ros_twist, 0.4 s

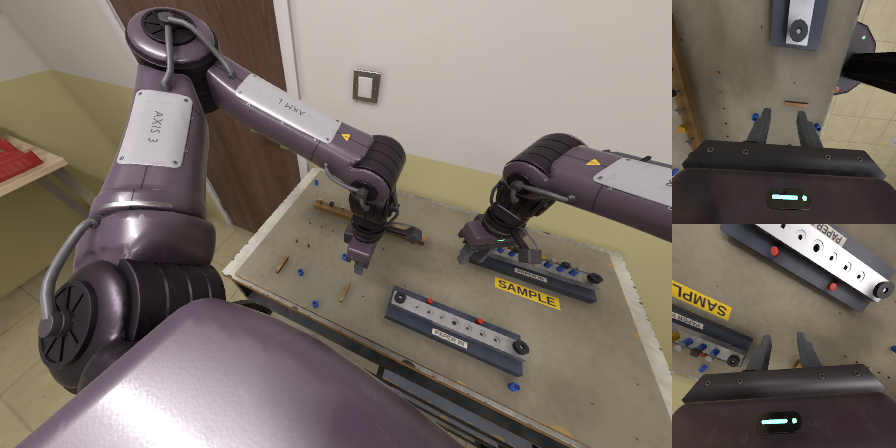R 551 -50 146, 0 -1 -100, -68 73 0, 36. L 383 160 146, 0 0 -100, -98 -22 1, 37. Base. Head 36 50. Camera 120 47 624, 52 38 -77, 59 -81 0

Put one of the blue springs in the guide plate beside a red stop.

right_twist: {linear: {x: 0.000, y: -0.001, z: 0.000}, angular: {x: 0.00, y: 0.00, z: 0.00}}
right_gripper: {position: 0.036}
left_twist: {linear: {x: 0.000, y: -0.001, z: 0.000}, angular: {x: 0.00, y: 0.00, z: 0.00}}
left_gripper: {position: 0.037}
cmd_vel: {linear: {x: 0.012, y: -0.018}, angular: {z: 0.129}}
head: {pan: 0.00, tilt: 0.00}
